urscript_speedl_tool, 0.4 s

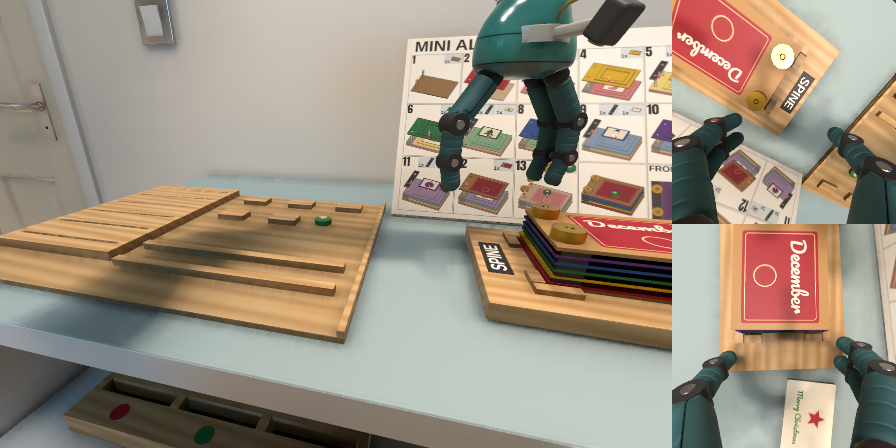R 354 107 219, -35 93 13, 26 -4 97, 109, tips 0 -62 147, 12 65 147, -12 64 147. L 168 62 310, 2 100 1, -97 2 -24, 94, tips 0 58 145, 12 -54 146, -12 -53 146. Base. Head 30 21. Camera 1019, 0 36 93, 100 0 0

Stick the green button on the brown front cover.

speedl(in_tool([0.044, -0.101, -0.123, 0.10, -0.29, -0.34]), a=5) # right
rq_move(26) # right
set_thumb([0.000, -0.011, -0.003]) # right
set_index([0.000, 0.000, 0.000]) # right
set_middle([0.000, 0.000, 0.000]) # right
speedl(in_tool([-0.120, 0.142, 0.008, -0.01, 0.00, -0.33]), a=5) # left
rq_move(125) # left
set_thumb([0.000, -0.027, 0.002]) # left
set_index([0.000, 0.042, -0.036]) # left
set_middle([0.000, 0.043, -0.036]) # left
set_base([0.000, 0.000, 0.000])
set_head([0.00, 0.00])
